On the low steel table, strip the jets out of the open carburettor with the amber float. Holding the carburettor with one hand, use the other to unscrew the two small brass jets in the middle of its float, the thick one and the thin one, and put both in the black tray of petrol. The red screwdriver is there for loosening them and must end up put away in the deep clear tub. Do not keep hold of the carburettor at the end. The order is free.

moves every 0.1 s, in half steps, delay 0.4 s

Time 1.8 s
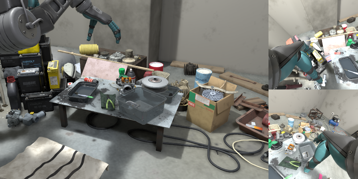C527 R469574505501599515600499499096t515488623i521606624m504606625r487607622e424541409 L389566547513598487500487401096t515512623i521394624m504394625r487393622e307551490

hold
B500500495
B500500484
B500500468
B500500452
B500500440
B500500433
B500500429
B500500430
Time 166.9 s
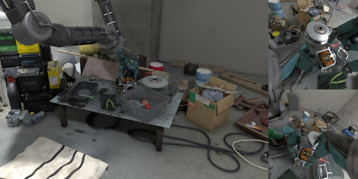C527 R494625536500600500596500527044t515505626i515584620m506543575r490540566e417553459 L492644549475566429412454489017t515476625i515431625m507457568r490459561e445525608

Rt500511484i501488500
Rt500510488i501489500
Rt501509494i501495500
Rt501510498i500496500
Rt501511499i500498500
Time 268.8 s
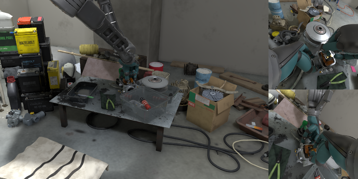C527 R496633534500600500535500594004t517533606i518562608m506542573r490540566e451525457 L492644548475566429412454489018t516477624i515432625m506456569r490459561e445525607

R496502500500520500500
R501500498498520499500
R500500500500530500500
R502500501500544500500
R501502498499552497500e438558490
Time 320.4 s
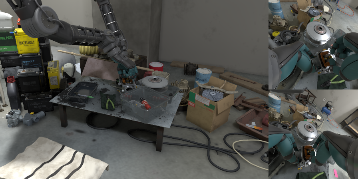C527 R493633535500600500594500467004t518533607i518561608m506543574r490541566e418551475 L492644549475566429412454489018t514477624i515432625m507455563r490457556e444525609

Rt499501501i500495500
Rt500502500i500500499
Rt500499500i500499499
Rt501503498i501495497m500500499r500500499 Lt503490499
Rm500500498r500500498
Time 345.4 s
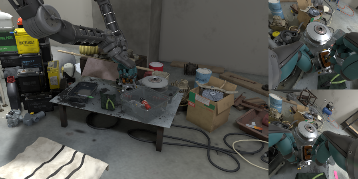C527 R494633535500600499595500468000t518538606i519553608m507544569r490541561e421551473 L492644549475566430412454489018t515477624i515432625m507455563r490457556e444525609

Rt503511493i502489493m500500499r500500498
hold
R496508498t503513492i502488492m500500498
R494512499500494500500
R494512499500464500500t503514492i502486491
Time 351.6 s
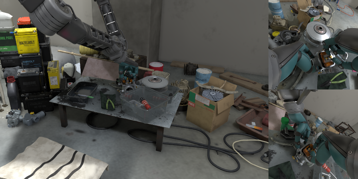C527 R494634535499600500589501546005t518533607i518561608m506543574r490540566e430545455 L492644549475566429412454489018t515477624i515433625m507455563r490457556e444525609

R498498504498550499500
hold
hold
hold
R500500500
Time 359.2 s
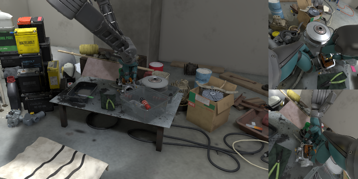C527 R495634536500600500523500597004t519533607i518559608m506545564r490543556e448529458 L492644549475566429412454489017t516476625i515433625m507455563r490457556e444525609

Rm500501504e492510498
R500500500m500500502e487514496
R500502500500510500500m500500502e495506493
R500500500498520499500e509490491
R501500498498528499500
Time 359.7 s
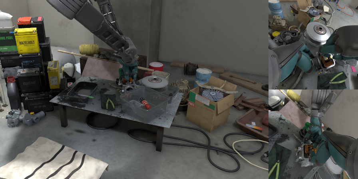C527 R495634536500600500523500597004t518533606i518561608m506543572r490541565e448529458 L492644549475566429412454489017t516476624i515433625m507455563r490457556e444525609

R499500497500530500500
R496500498502530501500r500499501
R496500503502528501500
R495502502502534501500
R497500501500542500500
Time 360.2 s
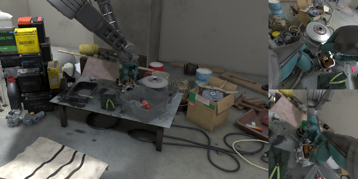C527 R495634536501600499540500592004t518533606i518561608m506543574r490541565e449527456 L492644549475566429412454489017t516476624i515433625m507455563r490457556e444525609

R499500497500548500500
R501500498499552497500
R500500500499564497500e437552515
R497500501501580498500
R496500500501588498500
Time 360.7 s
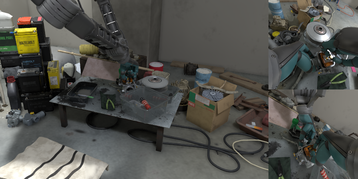C527 R494634536499600500569500573004t518533606i518561608m506543574r490540566e439538452 L492644549475566429412454489017t516476624i515432625m507455563r490457556e444525609

R494500499498590499500e454532566
R496498500498590499500 Lt498492498
R498498504499586497500
R496500503498556499500
R496500504498522499500
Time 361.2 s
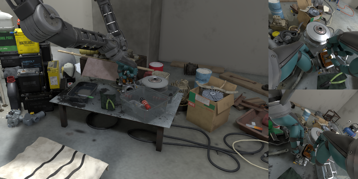C527 R494634535499600500599501510004t518533606i518561608m506543574r490540566e423550462 L492644549475566429412454489017t516476624i515433625m507455563r490457556e444525609

hold
R500500500500500500500 Lt498494499i501506499
Lt498493499i501508498m500500501r500501501
R498498504 Lt498492499
Rt500504500i501495500 Li502509498
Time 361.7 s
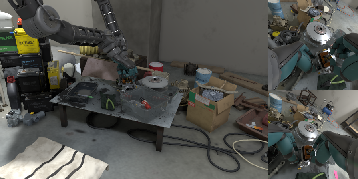C527 R493634535500600500595499468004t518533606i518561608m506543574r490540566e420551474 L492644549475566429412454489017t515476624i515433625m507455563r490457556e444525609

Lt499491498m500500499
Rt500504500i501495500 Li501509498r500499499
Ri500495500
Ri500495500
Rt500501500
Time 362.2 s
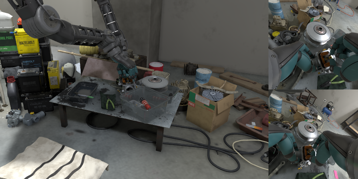C527 R493633535500600500595500468000t518536606i519557608m506543574r490540566e420551474 L492644549475566429412454489017t515476625i516433625m507455564r490458557e444525609

R497500501t500500499i500497498
Rt501502498i501496497m500500498r500501498
Rt500504498i501495497
Rm500500497r500500497
Rt500505498i501495498r500500498
Rt500506497i501494497m500500498r500500498
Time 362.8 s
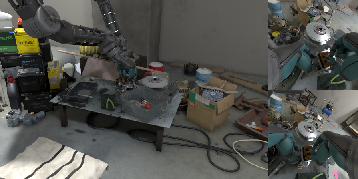C527 R493633535500600500595500468000t518537606i519553608m506543574r490540566e420551474 L492644549475566429412454489017t515476624i515433625m507455563r490457556e444525609

Rm500500498r500501498
Rt501507496i502493496
hold
Rt501508495i501492495m500500499r500500499
hold
Rt501510495i500491495m500501498r500500499
hold
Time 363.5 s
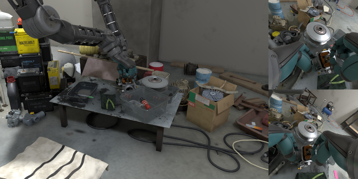C527 R493633535500600500595500468000t518537606i520553608m507543570r490541562e420551474 L492644549475566429412454489017t515476624i515433625m507455563r490457556e444525609

Rt502511494i502490494r500500499
R496506500
R496510500500496500500t502512493i502488493m500500499r500501499
R496512500500466500500e508498466
R496512500499432502500t502513492i502487492m500500498r500501499e517496435
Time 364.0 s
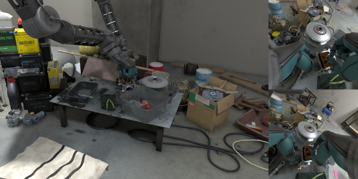C527 R494633535500600500595500468000t517537607i520553608m507544568r490541560e420551474 L492644549475566429412454489017t515476624i515433625m507455563r490457556e444525609

R495512497499414502500e525490423
R494512499499408502500t502514491i503486491r500500499e534480427
R493512501499408502500e548468439
R493512501499410502500t501516491i503485491m500500499r500500499e561454454
R494512499500424500500e563450473
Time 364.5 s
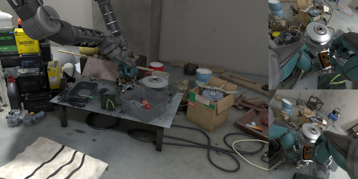C527 R494633535501600500600499500000t518537606i519553608m507544566r490542559e423549462 L492644549475566429412454488017t515476624i515433625m507455563r490457556e444525609

R495512497500440500500t502517490i504485490r500500499e558452491
R493512496499450502500
R493512496499454502500t502518489i504484489m500500499r500501499
R494512495499462502500
R492512494499470502500
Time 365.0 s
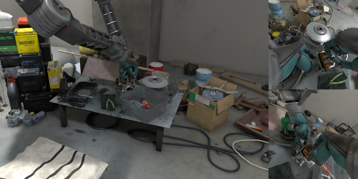C527 R495633536501600500573499568000t518537606i519553608m507544565r490542558e438538452 L492644549475566429412454489017t515476624i515433625m507456563r490457556e444525609

R495512493497476501500e529470528
R495512491497476501500
R495512493498476499500
R496512494498474499500
R495512493500474500500
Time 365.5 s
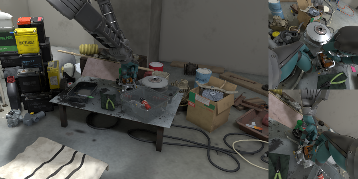C527 R495633537500600501545499589000t518537606i519553608m507544564r490543557e451525457 L492644549475566429412454489017t515476624i515433625m507456563r490457556e444525609

R495512493500482500500
R495512493
hold
hold
R496506494
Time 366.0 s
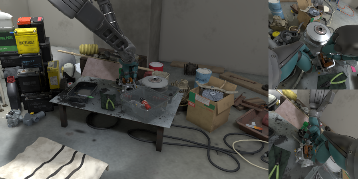C527 R495633537500600501525499597000t518537606i519553608m507544564r490543557e448529457 L492644549475566429412454489017t515476624i515433625m507456563r490457556e444525608

R497502496
R499498497
R501496498
R501496498t502519488i504483488m500501499r500500499
hold
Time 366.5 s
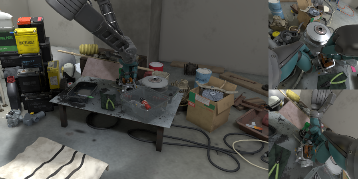C527 R495633537501600501524499597000t518537606i519553608m507544564r490543557e448529457 L492644549475566429412454489017t515476624i515433625m507455563r490457556e444525609

Rt501514491i503486491
Rt500510494i502490494m500500499r500500499
Rt500508495i502491495
hold
R499500497
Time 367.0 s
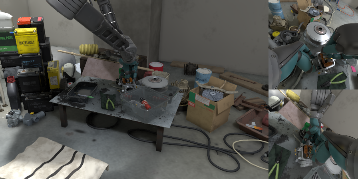C527 R495633536500600500524500597000t518538607i519553608m507545563r490543556e448529457 L492644549475566429412454488017t515476624i515433625m507456563r490457556e444525609

R497500496
hold
hold
Lt500494499i501506499m500500501r500501501
Lt500496499i501504499m500500502r500501502
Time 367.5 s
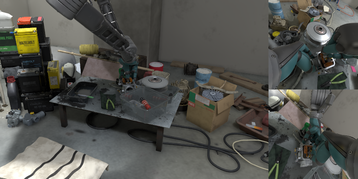C527 R495632536501600500524499597000t517538607i519553609m507545562r490543555e448529457 L492644549475566429412454489017t515476624i515433625m507456563r490457556e444525609

R499502497 Lm500500503r500501503
R498504499 Lt499495499m500500503r500501503
R498504499t502509494i502491494m500500501 Lm500500503
R500504500t502508495
Rt502510493i502490493
Rt502512492i503488492
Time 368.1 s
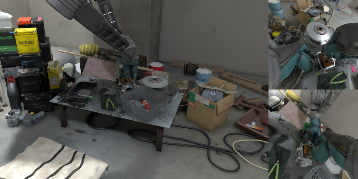C527 R495633536501600500524500597000t517538606i519553609m507545562r490543555e448529457 L492644549475566430412454489018t516477624i515432625m507456566r490458559e444525609

Rt502514491i503487491
Rt502515490i503485490
Rt503517489i504484488
Rt503518488i504483487
hold
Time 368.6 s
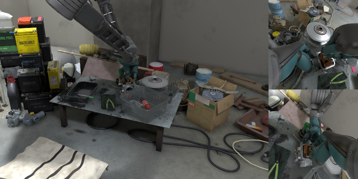C527 R496633537501600500524499597000t518538606i519553608m507545563r490543555e448529458 L492644549475566430412454489017t515476624i515432625m507456567r490458559e444525609

Rt501509495i502491495
Rt500499500i500499500
Rt500498500i500502500
Rt500495500i499505500
R496500498t500494501i499509500m500500502r500499503
Rt500497500i499508499m500499507r500499505
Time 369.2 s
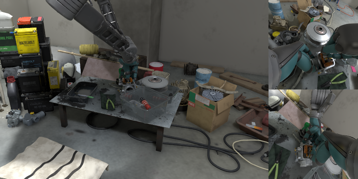C527 R496633536501600500524499597000t518538606i519553608m507545563r490543555e448529457 L492644549475566430412454489017t515476624i515432625m507456567r490458559e444525609

Ri500504499m500498507r500499505
Rm499499507r500499505 Lt499494499i500507499
Ri500499500m499500505r500499505 Lt500493499i501508498m500500499r500500499
Rr500499505 Lt500494499i501507499m500500498
Rm500500502r500499503 Lt499496499i500505499m500500499
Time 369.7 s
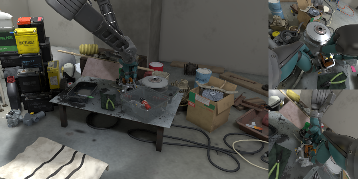C527 R495633536501600500524500597005t518533606i518561608m507544567r490542559e448529457 L492644549475566429412454489017t515476624i515432625m507456567r490458559e444525609

Li500504499m500500501r500500501
hold
hold
hold
R500500504
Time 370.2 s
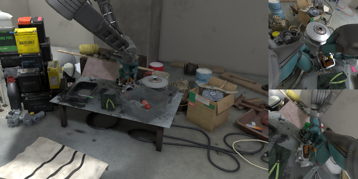C527 R495633536501600500524500597004t518533606i518561608m506543574r490540566e448529457 L492644548475566429412454489018t515477624i515432625m507456567r490458559e444525609

hold
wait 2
R498502495
R497502492
R496500494500508500500
R499500497500516500500
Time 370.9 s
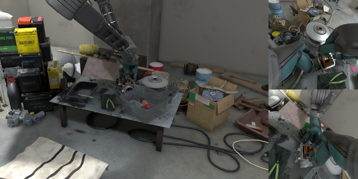C527 R495633537501600500524500597004t518533606i518561608m506543574r490540566e448529458 L492644548475566429412454489018t515477624i515432625m507456567r490458560e444525609

R501500498500520500500e521472502
R500502500500522500500e525468508
R500500500500522500500e520474505
R495500502499522502500
R494500504501524503500
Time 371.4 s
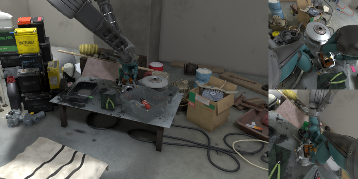C527 R495633535501600500533500595004t518533606i518561608m506543574r490540566e450526456 L492644548475566429412454489018t515477624i515432625m507456567r490458560e444525608

R495502502502530501500
R498502499500534500500
R501500498498536499500
R502500501499544497500
R500500500501558498500e437556500
